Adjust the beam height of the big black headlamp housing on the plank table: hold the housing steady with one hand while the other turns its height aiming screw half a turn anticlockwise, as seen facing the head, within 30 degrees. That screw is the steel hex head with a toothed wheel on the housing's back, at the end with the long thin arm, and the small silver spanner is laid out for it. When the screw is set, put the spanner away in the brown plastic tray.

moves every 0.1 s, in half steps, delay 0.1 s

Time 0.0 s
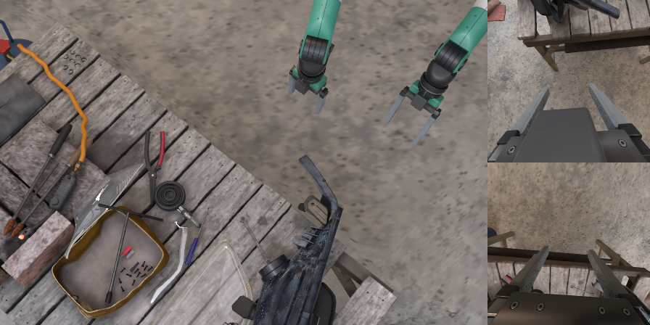C567 R543894460500600500576500436080e555790502 L605894437469588463424500565080e657804498

hold
R498506502496510498500
R495514506492524497500
R493520509486538495500
R493522511485544493500
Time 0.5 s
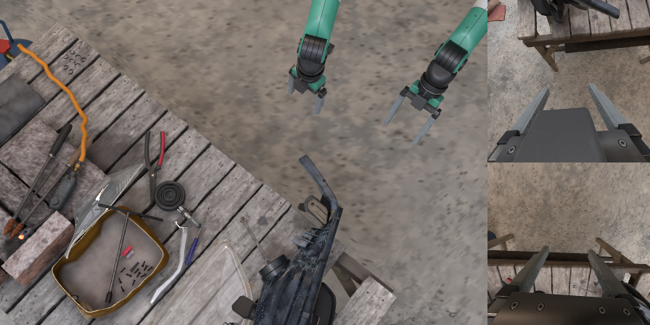C567 R542896461501600496569497428080e555792505 L605894437469588463424500565080e657804498

R495520514483546492500
R493516513483546492500
R495514514483546492500
R493510513483546490500
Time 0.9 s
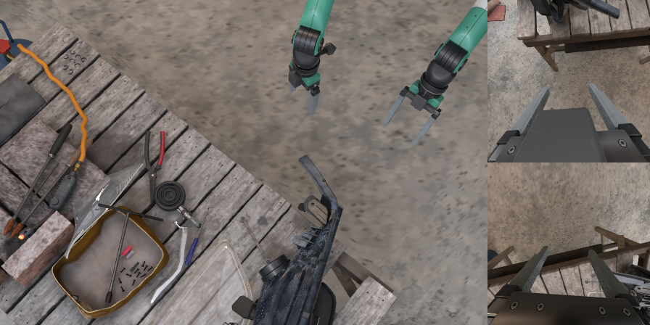C567 R542899463503599488551488415080e555797512 L605894437469588463424500565080e657804498

R495508516481546490500 L482476494493504505500
R494504518481546490500 L457438484481510510500
R494500518483546490500 L432402480472514518500
R494496518483546488500 L421382483468518523500
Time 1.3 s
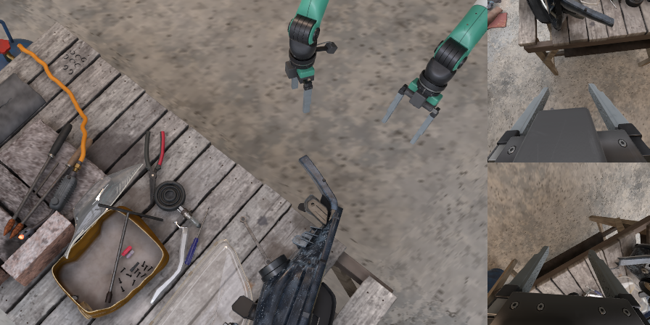C567 R541900465504597476526476406080e557802522 L602888435465585460426501567080e658804498

R494494518483544488500 L419374491469518527500
R496490522481544488500 L422370499471518528500
R498488522481544488500 L425366507473518530500
R498482522481546486500 L428364514475518530500
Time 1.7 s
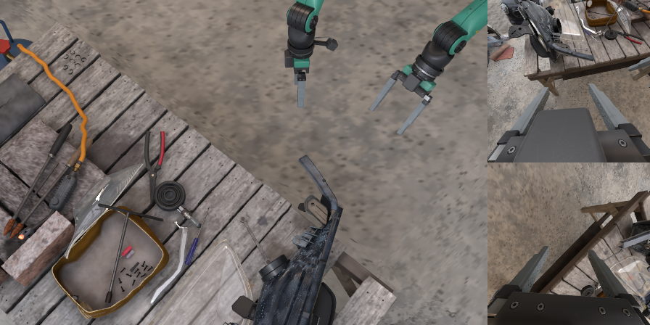C567 R540899468503594466500466406080e560805532 L589868434450571451432503573080e664803499

R496480522481546486500 L434364522477518532500
R496476522481544486500 L437362527479516532500
R498474522481544486500 L445362533481516532500
R500470524481544486500 L450360538483516533500
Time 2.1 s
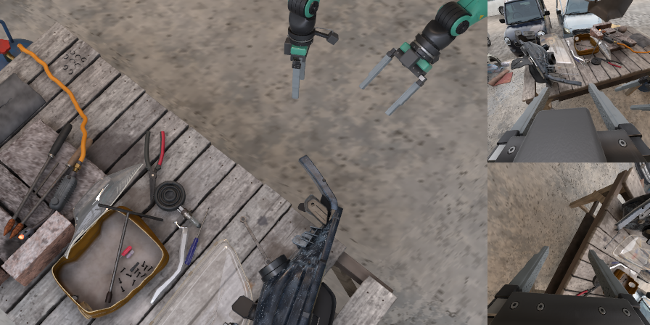C567 R539895472501590456473458414080e565807542 L578846437435555448439502579080e670801498

R500466524481544484500 L463388533486514527500
R500462524481542484500 L478430522
R498458524479542484500
R498456524479542484500
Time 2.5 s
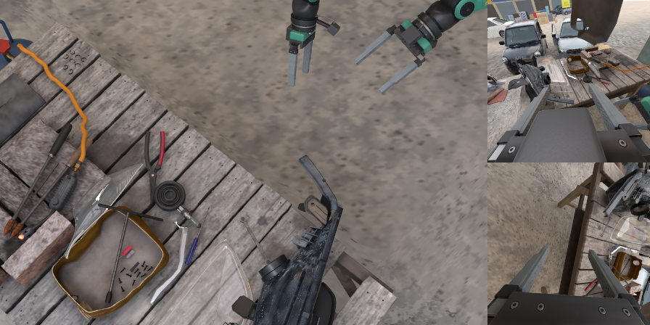C567 R539889476496584446447452430080e572807553 L572829442424541449444500583080e676799495

R500452526477542484500
R502448524478542482500
R500456520480550474500
R501474512483560460500
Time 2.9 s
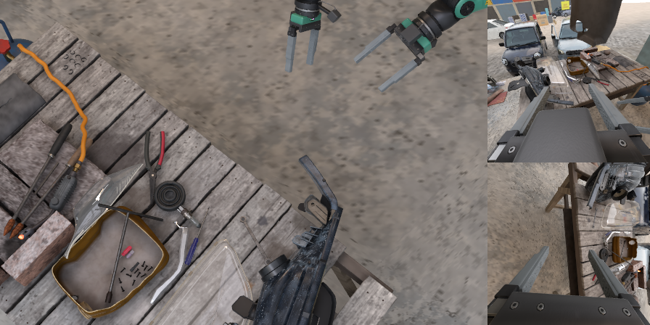C567 R539882480491578438429451449080e578805559 L572828442424541449445500583080e676799495

R500490504487570449500
R500498500487574441500
R500500498488576437500
R500500500488576437500
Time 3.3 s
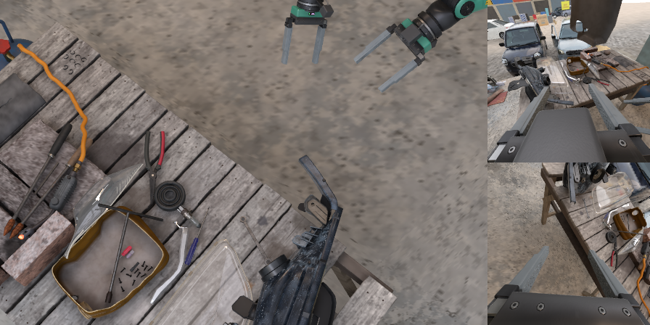C567 R539879481488577437405473484080e580804562 L572828442424541449445500583080e676799495

R500500500491562449500
R500500500495538469500
hold
hold
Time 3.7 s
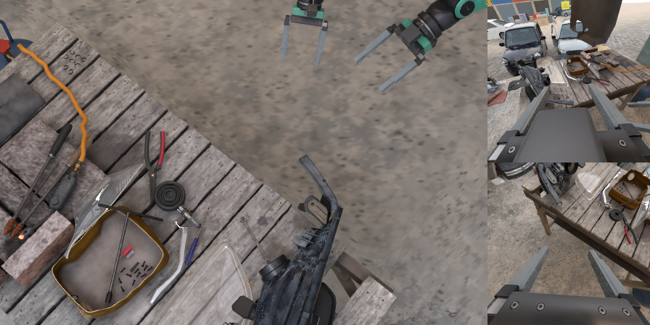C567 R539879481489577437402500517080e580804562 L572828442424541449444500583080e676799495

hold
hold
B502499503
B509495510
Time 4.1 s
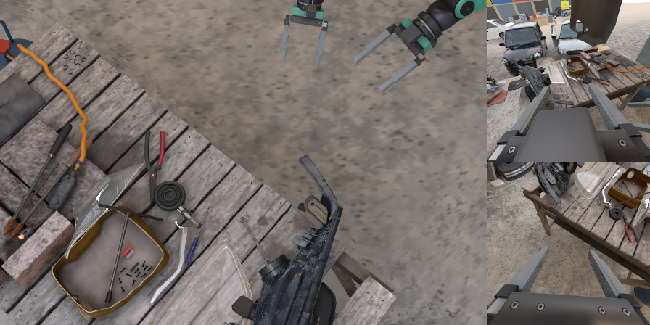C567 R539879481489577437402500517080e580804562 L572828442424541449444500583080e676799495

B518490520
B528484532
B536480542
B545476551
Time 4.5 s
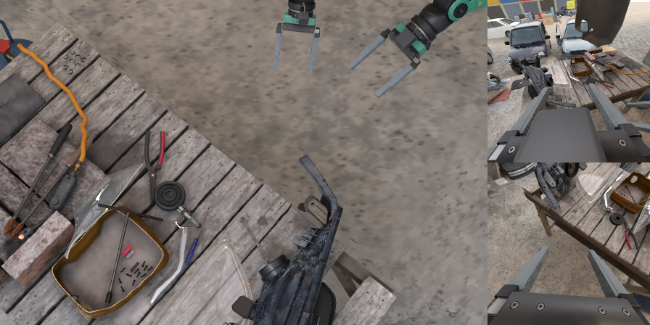C567 R531879472494577436400500510080e566804556 L568829435428541443438500578080e667799497

B552473558
B558471565
B562469570
B565468574
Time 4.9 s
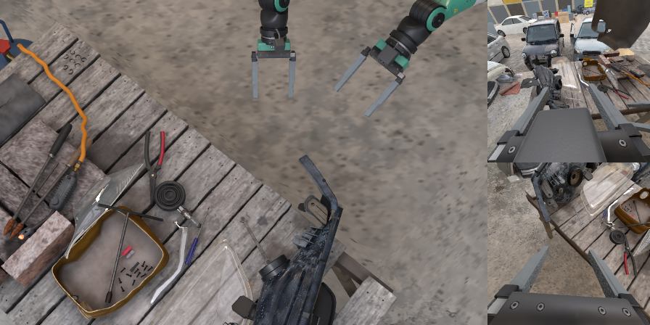C567 R519879452503577436400500495080e545804544 L560828422438541433427500568080e652799497

B566467575
B566467575
B564467573
B562469570
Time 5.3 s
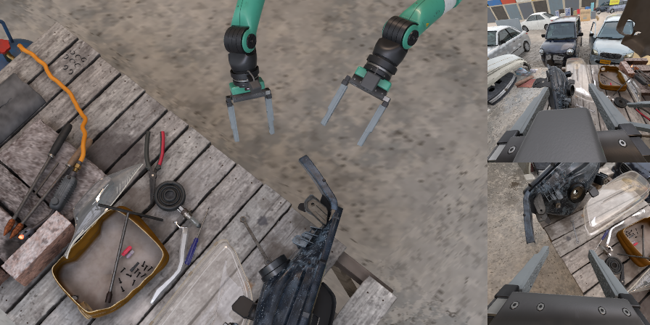C567 R507879423516577438403499474080e514804518 L554828402453541422415500552080e628799495

B557471565
B551474559
B544477551
B536480542
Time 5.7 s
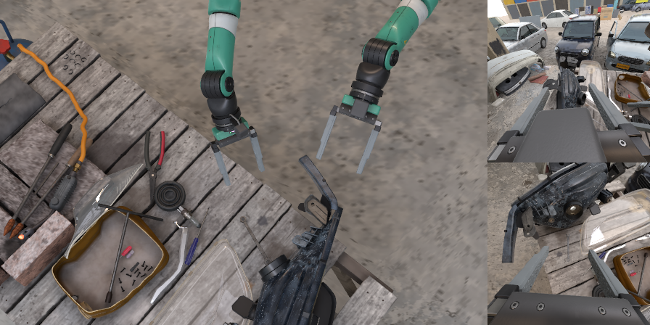C567 R502879397527577442410500457080e492804490 L552828384467541415407500536080e608799488

B528485532
B518490521
B509495510
hold
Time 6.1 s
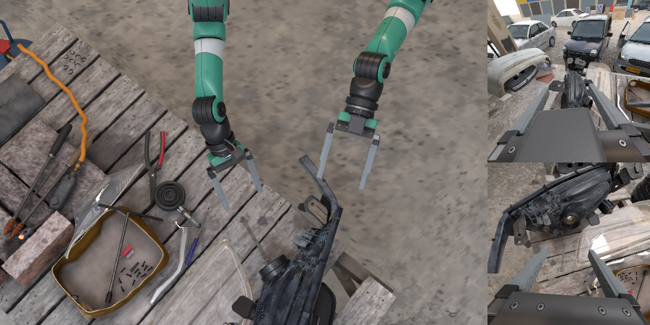C567 R502879384532577444413500450080e481804473 L552828375475541412404500528080e597799483

hold
hold
hold
hold
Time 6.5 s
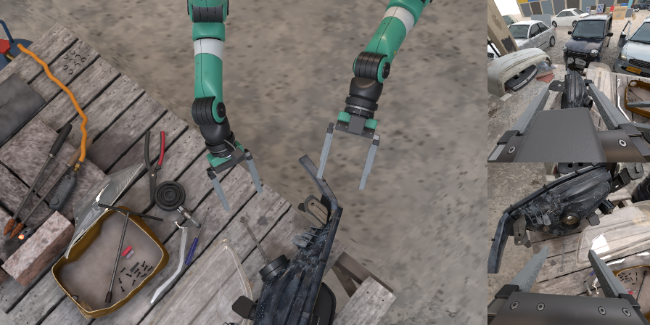C567 R502879384532577444413500450080e481804473 L552828375474541412404500528080e598799483

R500502500 L500502500
R500510500e500510500 L500510500e500510500
R500522500e500522500 L500522500e500522500
R500538500e500538500 L500538500e500538500
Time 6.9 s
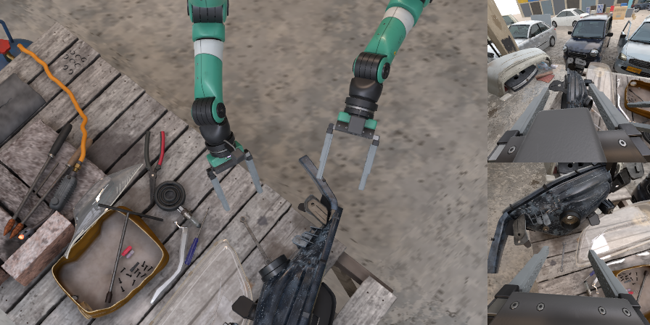C567 R502880384532577444413500450080e481805473 L552829375474541412404500528080e598799483

R500550500e500548498 L500550500e500548500
R500564500e501554494 L500564500e500554500
R500562500e500556496 L500564500e500554500
R500560500e500556498 L500560500e500554500
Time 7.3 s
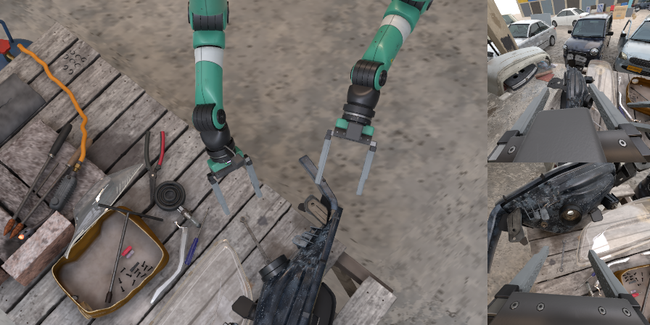C567 R502889384532577444413500450080e481812473 L552838375475541412404500528080e597806483

R500554500e500554500 L500554500e500554500
R500554500e500554500 L500554500e500554500
R500554500e500554500 L500554500e500554500
R500556500e500554500 L500556500e500554500
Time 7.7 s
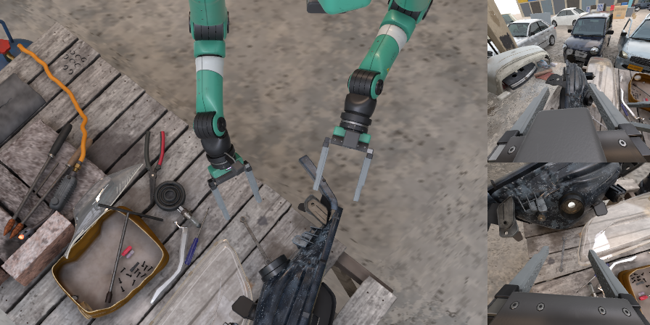C567 R502898384532577444413500450080e481821472 L552847375475541412404500528080e597815483

R500552500e500554500 L500552500e500554500
R500552500e500554502 L500552500e500554500
R500552500e500554502 L500552500e500554500
R500554500e500554500 L500554500e500554500
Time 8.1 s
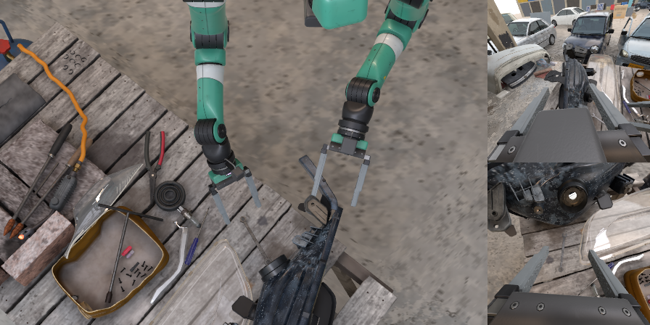C567 R502907384532577444413500450080e481829472 L552856375475541412404500528080e597824483

R500554500e500554500 L500552500e500554500
R500554500e500554500 L500552500e500554500
R500550500e500554502 L500550500e500554500
R500544500e499554506 L500544500e502554500
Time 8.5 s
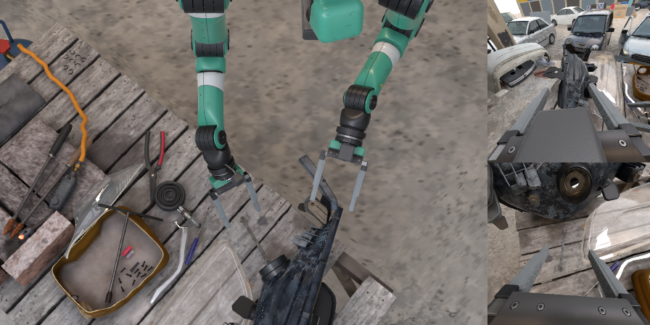C567 R502916384532577444413500450080e481838472 L552865375475541412404500528080e597833483

R500530500e499542506 L500532500e502544500
hold
hold
hold
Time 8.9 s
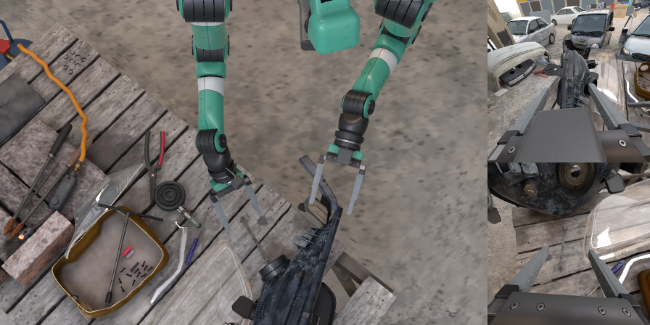C567 R502921384532577444413500450080e481846473 L552870375475541412404500528080e597841483

R513524489500500500483
R524544478500500500466
R535562467
R537566465500500500470
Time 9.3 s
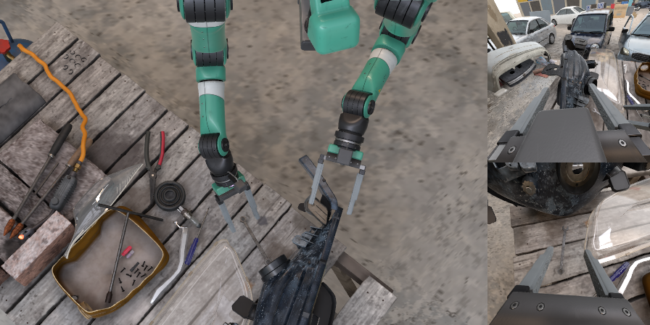C567 R504925382532577444413500450055e481846471 L552870375475541412404500528080e597841483

R535566469
R533564471
R524560476
R518554482
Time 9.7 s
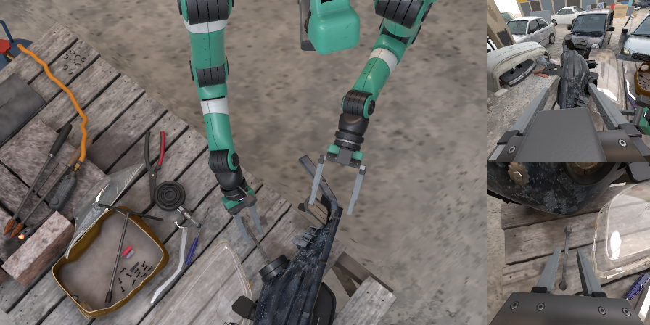C567 R510935377532576444413500450032e481848459 L552870375475541412404500528080e597841483

R509544489
R504532496
R500522500
R498514500500502500500
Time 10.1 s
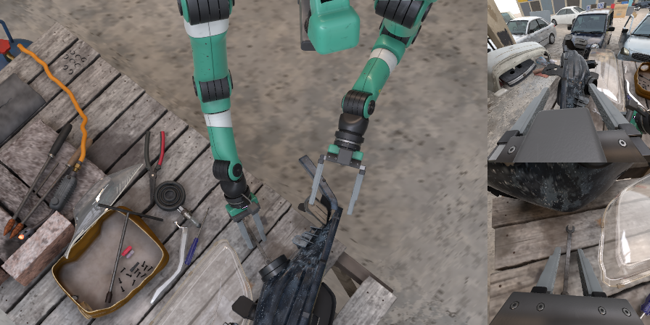C567 R512942375532576444413500450032e483848448 L552870375475541412404500528080e597841483

R498510500
hold
hold
hold
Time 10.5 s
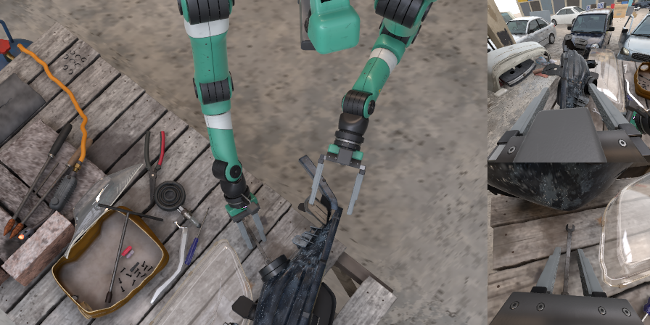C567 R512943375532576444413500450032e483848447 L552870375475541412404500528080e597840483

hold
R498506500
R498504500502500500468
hold
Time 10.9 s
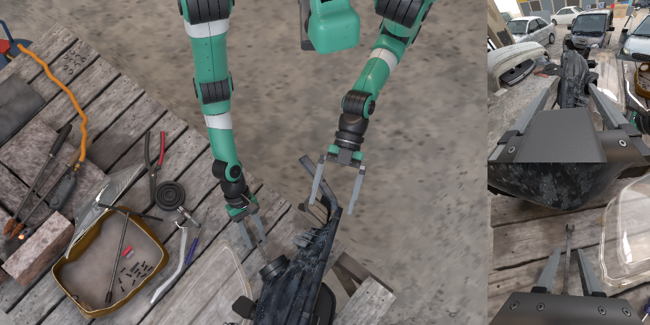C567 R512943375532576443413500450032e483848447 L552870375475541412404500528080e597841483

hold
hold
hold
hold
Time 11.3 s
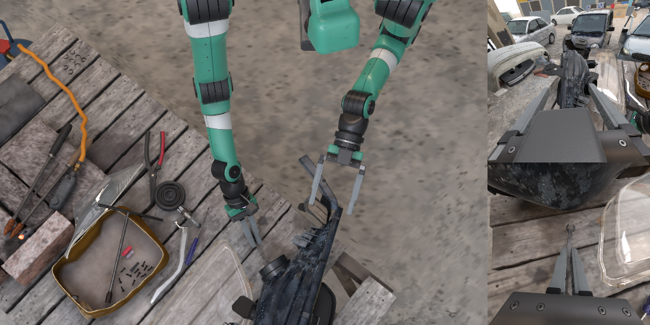C567 R511943375532576444413500450008e483848447 L552870375475541412404500528080e597841483

R504498500
R506476501500496502500
R504448500498490504500
R496430502493486507500
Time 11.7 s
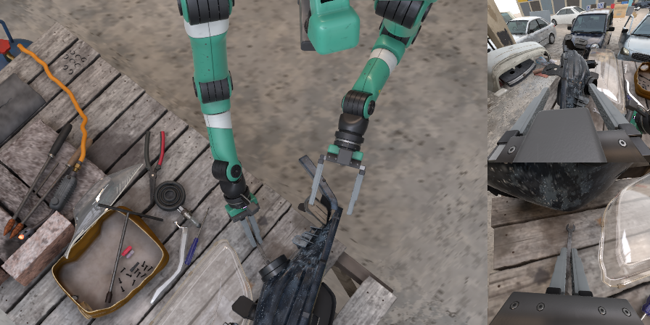C567 R512942375533576444414500449008e483848448 L552870375475541412404500528080e597841483

R482434504489478513500
R475450506484472519500
R474464504480466522500
R476474502478464522500
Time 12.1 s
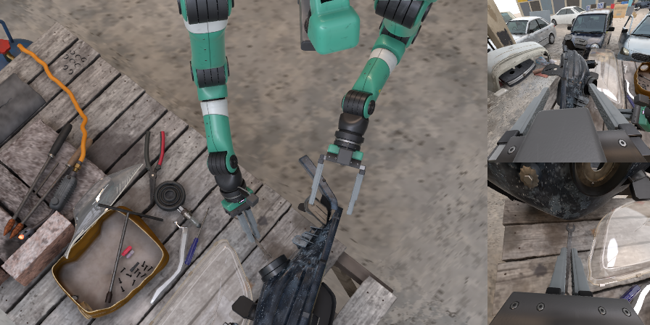C567 R509931376534575443423488437008e481848459 L552870375474541412404500528080e597841483

R478478500476464522500
R480480500476464522500
R482476498474466522500
R482474496472466524500
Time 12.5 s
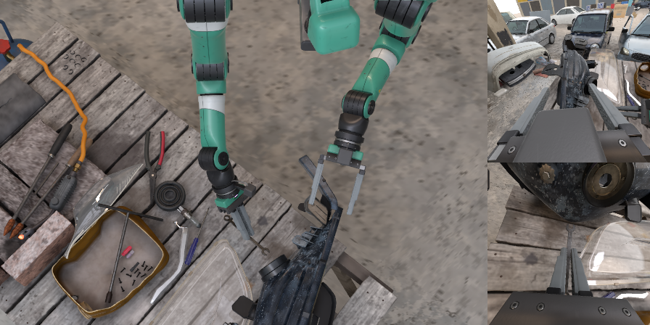C567 R506928376537572441437472427008e481848462 L552870375474541412404500528080e597841483

R482472496472468524500
R482472496470468523500
R484470495470470523500
R485468493468470523500
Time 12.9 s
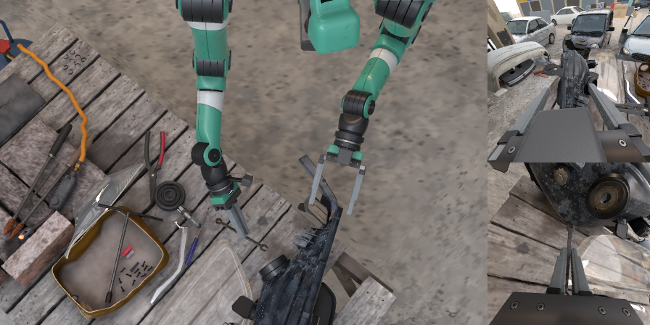C567 R503923375539567437456453423008e482848464 L552870375474541412404500528080e597841483

R483466492468472525500
R483464492466474525500
R481464490465476527500
R481462490465478527500
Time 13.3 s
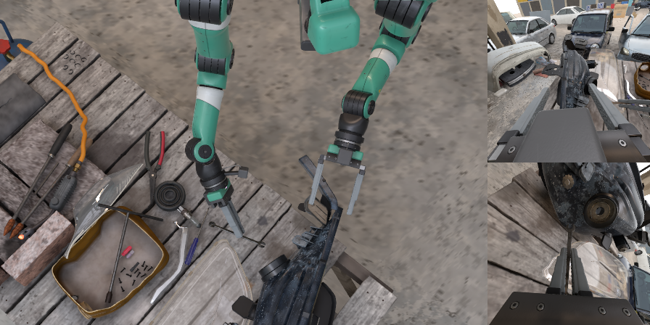C567 R500917374541560431476434429008e484847466 L552870375474541412404500528080e597841483

R479462490465480529500
R481460492465482529500
R479460492463484529500
R479458492463484531500
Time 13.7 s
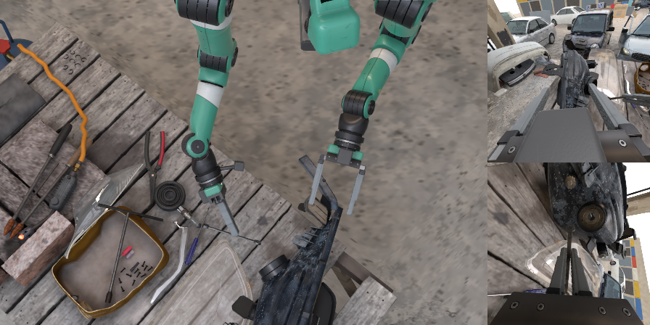C567 R497911372540552424495419442008e486847468 L552870375474541412404500528080e597841483

R477458492463486531500
R477458492465488533500
R475458492465490533500
R477462492469492531500
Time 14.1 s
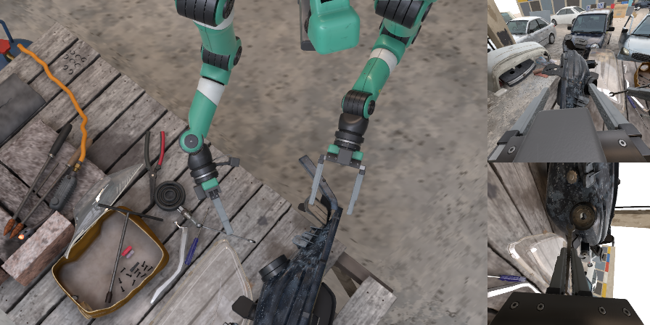C567 R493904371538542418514409460008e488846470 L552870375475541412404500528080e597841483

R482472494
R492486497489498511500
hold
hold
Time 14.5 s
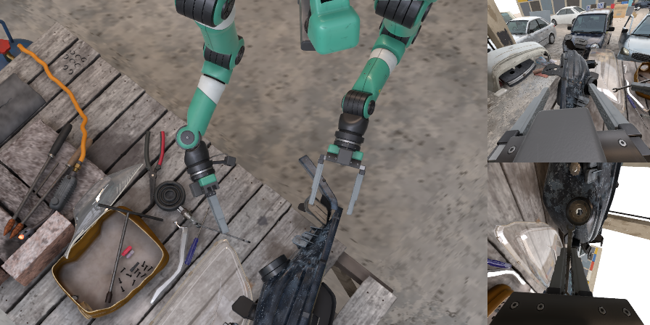C567 R490900370536537414525408471008e489846471 L552870375475541412404500528080e597841483

hold
hold
B499499504
B497494512
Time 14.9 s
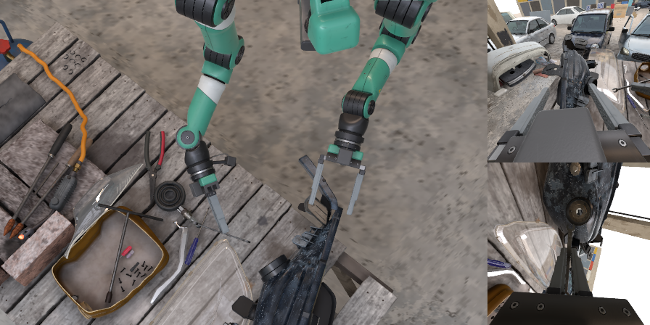C567 R490900370536536414526408471008e489846471 L553870375475541412404500528080e597841483

B495488524
B492482537
B490476549
B488471559
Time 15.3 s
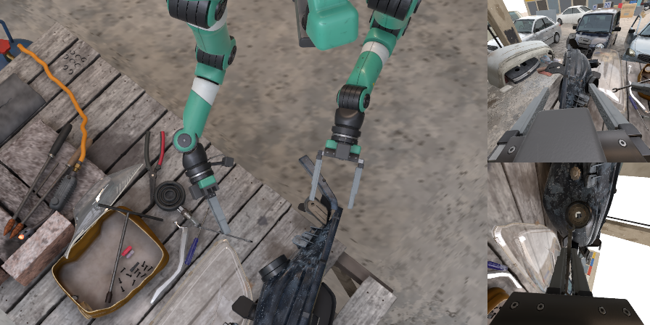C567 R492900369542536417528408473008e484846470 L553870379481541411402500521080e592841489

B487467567
B486464574
L500500500 B485461580
B485458583
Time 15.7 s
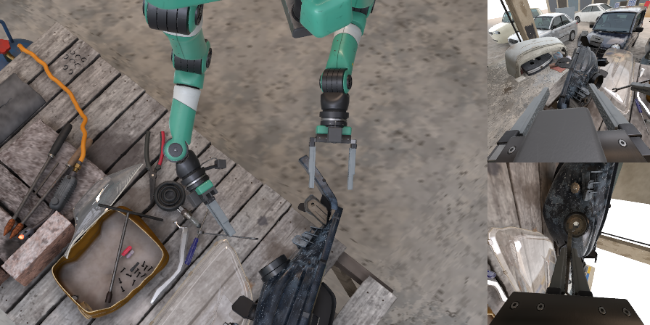C567 R495900368557537426532408479008e470846466 L553870390498541409400500502080e572841504

B485457585
B485458585
B485459584
B485461580
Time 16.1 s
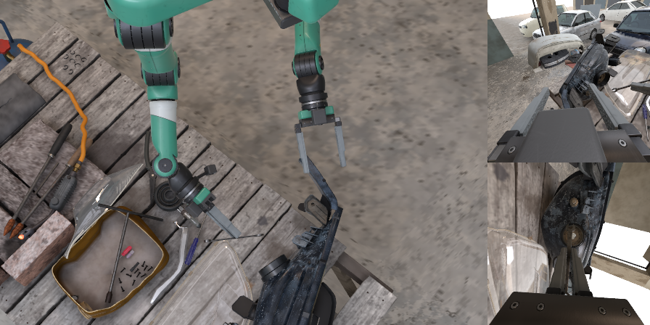C567 R499900368573537442536408487008e452846457 L551870402520541411402500479080e542841517

B486463574
B487467567
B489472558
B491477549
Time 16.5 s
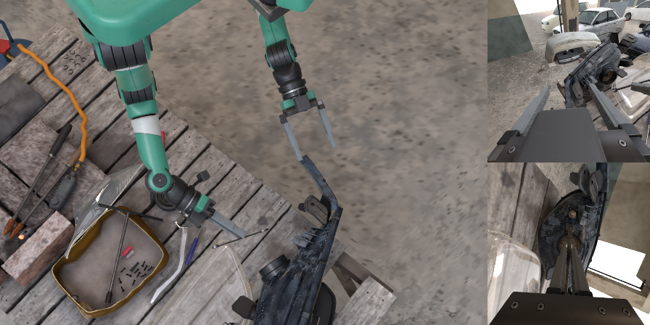C567 R502900368584537459538408495008e435846443 L545870413539541417409500458080e508841524

B493482537
B495488525
B497494513
hold
